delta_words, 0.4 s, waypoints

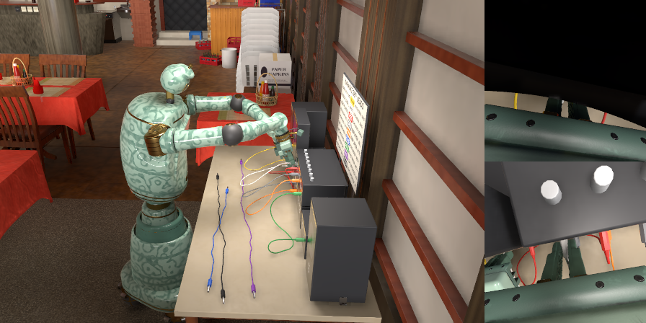R 238 854 1792, 37 93 -2, -4 -1 -100, 11. L 246 949 1956, 37 93 7, -4 9 -99, 10. Base. Camera 1013, 0 43 90, 100 0 0

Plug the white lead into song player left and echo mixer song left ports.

R right 3 down 2 near 1 tipright 1 close 10 L right 3 down 1 away 1 tipright 1 close 10 B500500500
